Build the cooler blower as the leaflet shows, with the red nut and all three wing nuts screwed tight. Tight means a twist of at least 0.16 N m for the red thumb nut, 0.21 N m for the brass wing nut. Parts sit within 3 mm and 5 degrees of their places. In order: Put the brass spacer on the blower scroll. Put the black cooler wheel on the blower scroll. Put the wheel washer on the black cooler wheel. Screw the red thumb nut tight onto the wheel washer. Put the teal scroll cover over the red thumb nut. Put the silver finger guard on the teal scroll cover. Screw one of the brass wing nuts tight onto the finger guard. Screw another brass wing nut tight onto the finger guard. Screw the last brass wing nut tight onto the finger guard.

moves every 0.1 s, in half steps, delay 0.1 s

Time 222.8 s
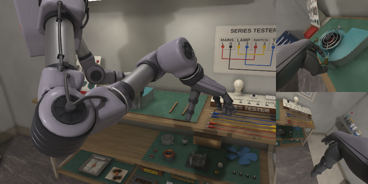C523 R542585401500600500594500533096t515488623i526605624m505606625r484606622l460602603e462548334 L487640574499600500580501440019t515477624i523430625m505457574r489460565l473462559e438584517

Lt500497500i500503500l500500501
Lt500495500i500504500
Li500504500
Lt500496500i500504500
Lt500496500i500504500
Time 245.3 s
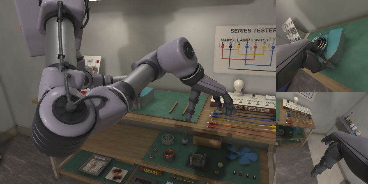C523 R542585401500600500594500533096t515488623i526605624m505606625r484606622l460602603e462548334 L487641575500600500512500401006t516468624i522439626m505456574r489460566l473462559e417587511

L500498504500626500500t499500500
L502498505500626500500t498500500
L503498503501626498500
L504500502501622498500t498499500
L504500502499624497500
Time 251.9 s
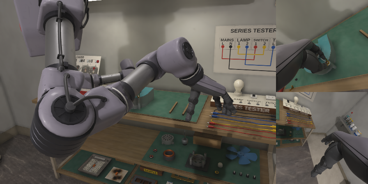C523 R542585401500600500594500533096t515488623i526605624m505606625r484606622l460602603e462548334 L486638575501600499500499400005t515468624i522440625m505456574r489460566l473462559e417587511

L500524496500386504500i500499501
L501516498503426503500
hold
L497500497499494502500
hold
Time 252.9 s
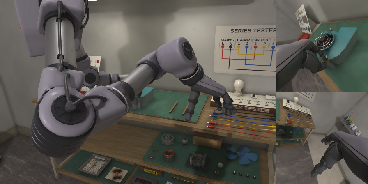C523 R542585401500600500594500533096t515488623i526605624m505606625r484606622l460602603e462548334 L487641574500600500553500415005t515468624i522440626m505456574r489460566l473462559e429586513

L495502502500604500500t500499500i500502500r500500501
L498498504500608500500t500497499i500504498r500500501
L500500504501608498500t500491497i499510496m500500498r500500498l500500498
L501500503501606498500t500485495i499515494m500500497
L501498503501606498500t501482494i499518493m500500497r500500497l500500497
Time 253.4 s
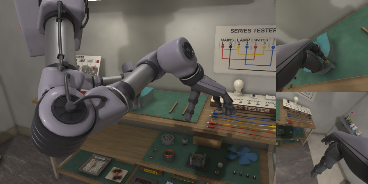C523 R542585401500600500594500533096t515488623i526605624m505606625r484606622l460602603e462548334 L487641575499600500463500407000t516464623i521443625m505456572r489460564l473462558e406587514

L501498503499608497500t502482493i499519491m500500497r500500497
L499500502499608497500t500489496i499513494m500500497r500500497l500500498
L502500501498606499500t499494498i499509496m500500497r500500497l500500498
L503502499500608500500t498495498i499508497m500500497r500500497l500500498
L501502498498600499500t497497499i499506498m500500497l500499498
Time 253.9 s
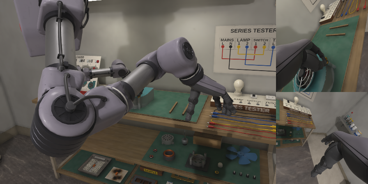C523 R542585401500600500594500533096t515488623i526605624m505606625r484606622l460602603e462548334 L488641576499600501403499477000t520459622i521447624m505456567r489460560l473462554e393581535

L499502497499564497500t496498500i500504499m500500497r500499497l500499498
L499502497498526499500t495500500i500502499m500500497l500499498
L498502495498506499500t494501500i500501500m500499499r500499499l500499499
Lt494503500i500499500m500499501r500499501l500499500
Li500498501m500500503r500500502l500500502
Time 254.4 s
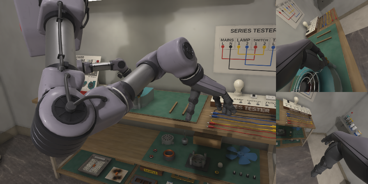C523 R542585401500600500594500533096t515488623i526605624m505606625r484606622l460602603e462548334 L488640576501600501400501505000t522460623i521447624m505456564r488458557l472461552e392578543

L498502495497508501500t493504501i500497501m500501504r500500503l500501503
L500504496497540501500t494502501i500499500r500501503
L502504496499570502500
L501502498500556500500t493501500
L499502497498526499500t492500500i500502500m500500499r500499499l500500499
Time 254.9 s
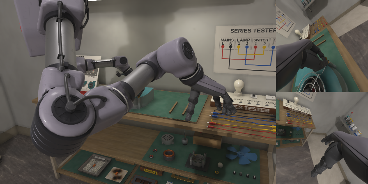C523 R542585401500600500594500533096t515488623i526605624m505606625r484606622l460602603e462548334 L489640576500600501407500537000t524461623i521447624m505457568r489459561l473462555e397576550

Lt492498499i500503499m500499498r500499498l500499498
Lt492497499i500504498m500500497r500499497
L497504497499504502500t492499500i500502499m500500497l500499498
L499504497499518502500i500501500m500500498
L500504496500532500500t492497500i500504499m500499499
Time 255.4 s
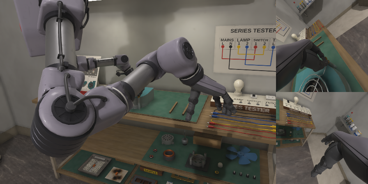C523 R542585401500600500594500533096t515488623i526605624m505606625r484606622l460602603e462548334 L489640576500600500410500543000t525461623i521447624m505456565r488458558l472460552e398575551

L499504497500528500500t491497499m500499499r500499499
L499504497t491498499i500501499
Lt490500500i500499500m500500501r500500501
Lt490501500m500501503r500501502l500501501
L497504497498498499500t492502501i500498501m500501503r500501502l500501502
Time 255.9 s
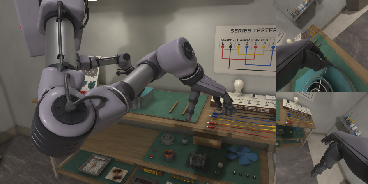C523 R542585401500600500594500533096t515488623i526605624m505606625r484606622l460602603e462548334 L489640576500600500415500553000t526461623i521447624m505456565r488458558l472461552e401575553

L495502496500478500500t492503501i500497501m500501504r500501503l500501503
L493502495500458500500t492505501i500494501m500500505r500501505l500501504
L493502495500450500500t493507502i501493502m500500506r500501506l500501505
L493502495498452499500t494508502i501492502m500500505
L495504496498468499500t492510502i501491502
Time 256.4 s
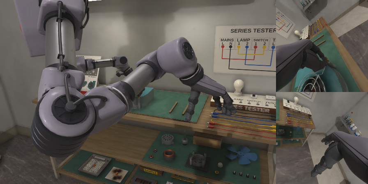C523 R542585401500600500594500533096t515488623i526605624m505606625r484606622l460602603e462548334 L488640576501600500402500522000t521462623i521446624m505457573r489459565l473462559e394576548

L497506497500490500500t491509501i501490502l500500501
L501504498500506500500
L502498501500514500500t499499500i500499500
Lt502498500i500502500
Lt502497500i500503500
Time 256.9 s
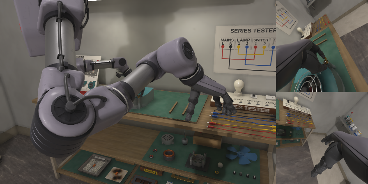C523 R542585401500600500594500533096t515488623i526605624m505606625r484606622l460602603e462548334 L488641576501600500403500523009t514470625i522437626m505457574r489459566l473462560e394576548

L501500498500502500500t501497500
Lt501497500
hold
L500502500500504500500t500497499i500501499
L500502500500528500500t500497499i500502499
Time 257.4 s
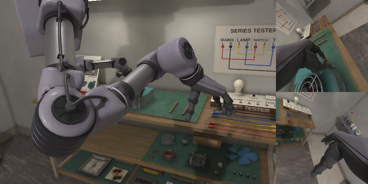C523 R542585401500600500594500533096t515488623i526605624m505606625r484606622l460602603e462548334 L488641576501600500403501525006t516468625i522438626m505457574r489459566l473462560e394576548

L503500499500550500500
L503498499500540500500
hold
L499500497499504502500t496495498i500504499
Lt495495498
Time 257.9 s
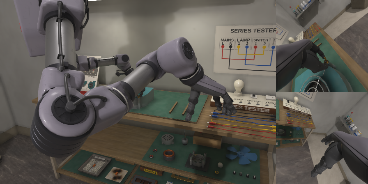C523 R542585401500600500594500533096t515488623i526605624m505606625r484606622l460602603e462548334 L488641576500600500412500548008t519469625i522437626m505457574r489459566l473462560e399575552

Lt494495498
L499500497498504499500t496494499i500506499
L499500497500514500500t497489497i499511496m500500498r500500498l500500498
L498500499500524500500t499484495i499516494m500500497r500500497
L499500497500520500500t498485495m500500497r500500497l500500497
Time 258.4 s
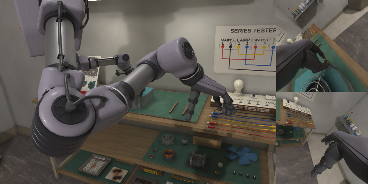C523 R542585401500600500594500533096t515488623i526605624m505606625r484606622l460602603e462548334 L489641576501600500416500555007t519469625i522438625m505457572r489459564l473462558e401575553

Lt497486496i499513496m500500497r500500497
L499500497499504502500t497486495i499514495m500500497r500500497l500500498
Lm500500497l500500498
Lt497486496i499513495m500500497r500499497l500500498
L497500497500500500500t497487496l500500498
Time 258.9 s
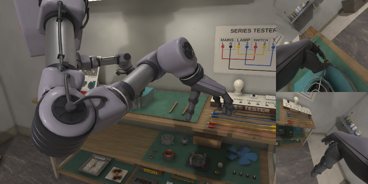C523 R542585401500600500594500533096t515488623i526605624m505606625r484606622l460602603e462548334 L489641576500600500418500558006t520468624i522439625m505456567r488459559l473462555e402575553

L497500497500492500500t496493498i500507498m500500501r500500501l500499500
L496500498500482500500t495504500i500496500m500500505r500501505l500500503
L496498498500466500500t495511500i501489500m500500506r500501506l500501505
L498498499500452500500t496512500i501488500m500500505r500501505l500500505
L498498499500446500500t498510500i501490500m500500503
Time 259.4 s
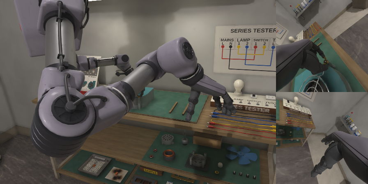C523 R542585401500600500594500533096t515488623i526605624m505606625r484606622l460602603e462548334 L488641576500600500407500537020t515478624i523429625m505457573r489460564l473463559e397576550

L500496500500452500500t499504500i500497500l500500501
L499478502500470500500r500500501
L494462499501486498500t500499500
L468456499
L437464494500498500500
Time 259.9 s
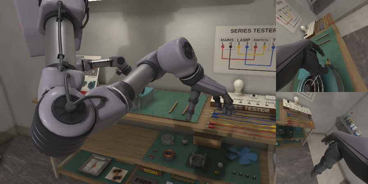C523 R542585401500600500594500533096t515488623i526605624m505606625r484606622l460602603e462548334 L486634575501600500401501514025t515481624i523426625m505457574r489460566l473463560e388574549

L412476492
L399488490500500500500
L395498491
L399502490
L419502490
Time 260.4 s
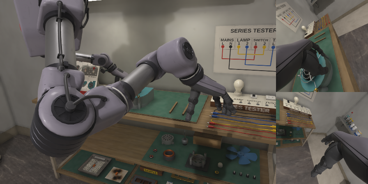C523 R542585401500600500594500533096t515488623i526605624m505606625r484606622l460602603e462548334 L460631573500600501401500513025t515481624i523426625m505457574r489460566l473463560e364549562

L444502493
L473502497
hold
hold
hold
B500501500
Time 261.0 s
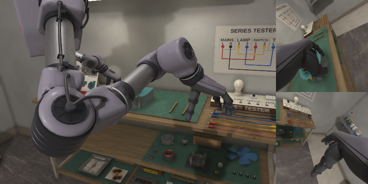C523 R542585401500600500594500533096t515488623i526605624m505606625r484606622l460602603e462548334 L453631572500600500401500513025t515481624i523426625m505457574r489460566l473463560e361541566

B500509500
L500500500 B500524500
B500539500
B500550500
B499556499
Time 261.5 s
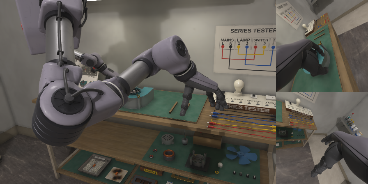C523 R538585414500600500594500533096t515488623i526605624m505606625r484606622l460602603e458548347 L449631585500600500401500513025t515481624i523426625m505457574r489460566l473463560e356541579

B499554499
B500546500
B500533500
B500518500
hold
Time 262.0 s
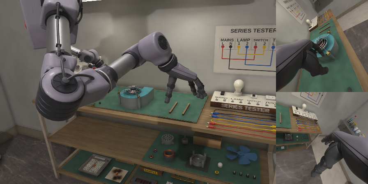C523 R530586435500600500594500533096t515488623i526605624m505606625r484606622l460602603e450548367 L441631607500600500401500514025t515481624i523426625m505457574r489460566l473463560e349541599

hold
hold
hold
hold
hold
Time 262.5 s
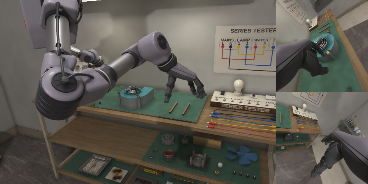C523 R530585434500600500594500533096t515488623i526605624m505606625r484606622l460602603e450548367 L441631605500600500401500513025t515481624i523426625m505457574r489460566l473463560e349541599

L490504498503492499500
L477508497504482500500
L459516495506470501500
L444524493509460500500
L428532490512446499500
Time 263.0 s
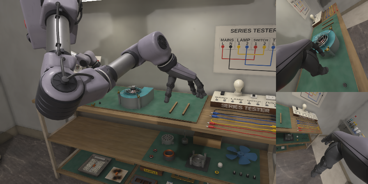C523 R530585434500600500594500533096t515488623i526605624m505606625r484606622l460602603e450548367 L434634605500600505400500493025t515481624i523426625m505457574r489460566l473463560e342544588

L418536488513438499500
L412542485514434502500
L414544486516436503500
L429542488514444504500
L442538492511454505500
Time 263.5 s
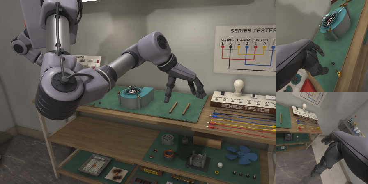C523 R530585434500600500594500533096t515488623i526605624m505606625r484606622l460602603e450548367 L412644602493599515418503442025t515481624i523426625m505457574r489460566l473463560e333550561

L462534496507468503500
L477528498504480502500
L489518500
hold
hold
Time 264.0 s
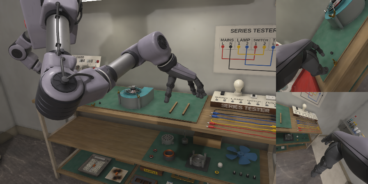C523 R530585434500600500594500533096t515488623i526605624m505606625r484606622l460602603e450548367 L406650601488598517429504430025t515481624i523426625m505457574r489460566l473463560e335554554

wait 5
L501500498
hold
hold
hold
L502512495
L508524488
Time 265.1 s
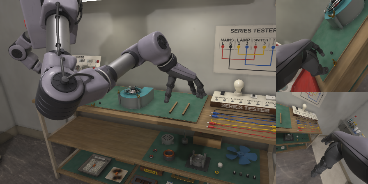C523 R530585434500600500594500533096t515488623i526605624m505606625r484606622l460602603e450548367 L407650601488598517429504430025t515481624i523426625m505457574r489460566l473463560e335555553

L509536484
L508538486501500503500
L503534493
L502526496
L499518502
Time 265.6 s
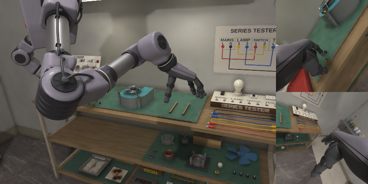C523 R530585434500600500594500533096t515488623i526605624m505606625r484606622l460602603e450548367 L408659598487598517429503430025t515481624i523426625m505457574r489460566l473463560e340561548

L500512500
L500506500
hold
hold
hold
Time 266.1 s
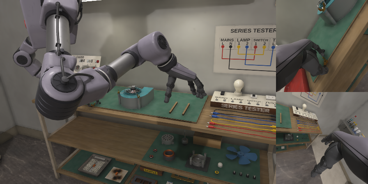C523 R530585434500600500594500533096t515488623i526605624m505606625r484606622l460602603e450548367 L408661598487598517429503430025t515481624i523426625m505457574r489460566l473463560e341562548

hold
Lt501497500i500503500
Lt500493500i499506500
Lt500495500i499509500
Lt500496500i500504500
Lt500496500i499504500
Lt501497499i500503499
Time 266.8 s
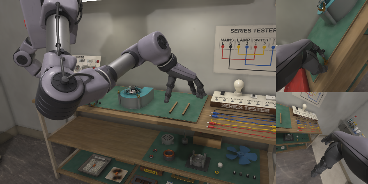C523 R530585434500600500594500533096t515488623i526605624m505606625r484606622l460602603e450548367 L408661598487598517429503430016t515475625i522433626m505457574r489460566l473463560e341562548

Lt501493498i500507498m500500498r500499498l500499498
Lt501489497i499511496m500500497r500500497l500500497
Lm500500497r500500497
Lm500500497r500500497l500500498
Li499510498m500500497r500500497l500500498
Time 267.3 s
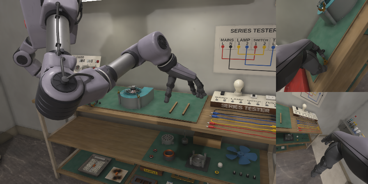C523 R530585434500600500594500533096t515488623i526605624m505606625r484606622l460602603e450548367 L408661598487598517429503430014t514474624i522435625m505457571r489460563l473462557e341562548

Lm500500497r500500497l500500498
hold
L500490500m500500497r500499497l500499498
L502470501500502500500
L514446504500510500500t503490498m500500497r500499498l500499498
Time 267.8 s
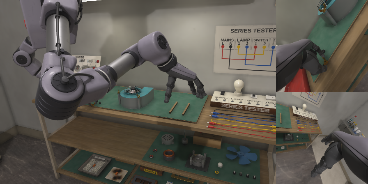C523 R530585434500600500594500533096t515488623i526605624m505606625r484606622l460602603e450548367 L408659598487598517429503430014t514474624i522434626m505456566r488459558l473462553e340561548

L534426513500524500500
L558422521500538500500i499511497m500499498r500499498l500499498
L578428530500548500500
L590442533500550500500
L596454536502548501500
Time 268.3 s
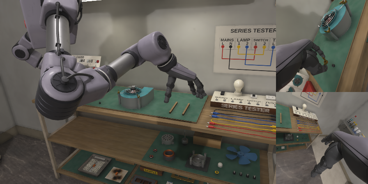C523 R530585434500600500594500533096t515488623i526605624m505606625r484606622l460602603e450548367 L424641604494598520409503458014t515474624i522435626m505456563r488458556l472461551e338555563

L600462536502542501500
L604468537500534500500
L606472538500524500500
L607476539
L606482538500504500500
